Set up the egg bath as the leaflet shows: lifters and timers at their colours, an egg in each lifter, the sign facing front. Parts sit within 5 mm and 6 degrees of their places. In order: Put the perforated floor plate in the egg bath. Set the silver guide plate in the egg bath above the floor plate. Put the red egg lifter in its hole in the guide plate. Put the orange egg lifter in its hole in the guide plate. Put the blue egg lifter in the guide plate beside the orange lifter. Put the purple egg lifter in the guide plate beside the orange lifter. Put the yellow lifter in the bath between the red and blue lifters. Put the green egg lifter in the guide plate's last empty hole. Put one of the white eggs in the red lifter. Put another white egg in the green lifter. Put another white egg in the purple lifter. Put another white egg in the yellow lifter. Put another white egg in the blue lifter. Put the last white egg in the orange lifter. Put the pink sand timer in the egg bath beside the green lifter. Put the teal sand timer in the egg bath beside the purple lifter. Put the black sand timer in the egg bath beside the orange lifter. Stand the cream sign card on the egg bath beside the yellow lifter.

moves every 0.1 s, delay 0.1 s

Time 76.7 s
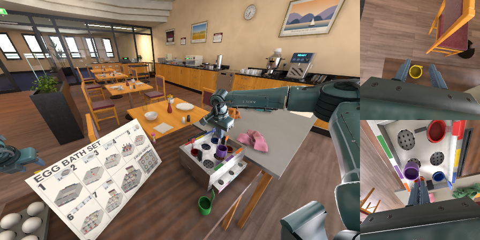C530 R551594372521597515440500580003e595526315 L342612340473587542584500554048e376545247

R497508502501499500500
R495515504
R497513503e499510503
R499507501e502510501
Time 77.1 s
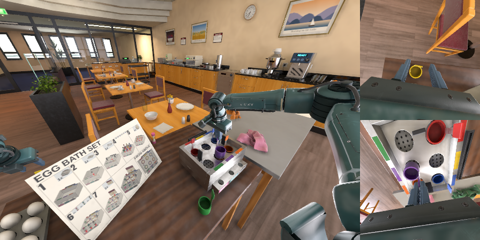C530 R550598373521596516439500579003e594527316 L342612340473587542584500554048e376545247

R500505500
R500506500
hold
hold
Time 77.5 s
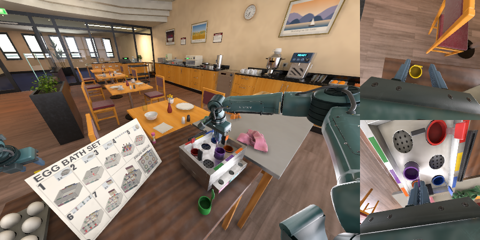C530 R550601373520597516439499579003e594530317 L342611340473587542584500553048e376545247

hold
R500511500 L499512500500502500500
R500522500 L499524500500503500500
R500520500 L500528501500502500500
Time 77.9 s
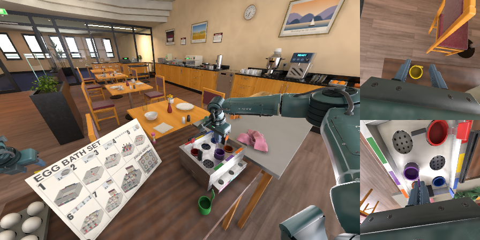C529 R550604373520597516439499579003e594531317 L341615340474587543585500552048e376546248

R500510500 L500522501500501500467
R500504500 L500512499
R500502500500500500519
R500501500 L500500500
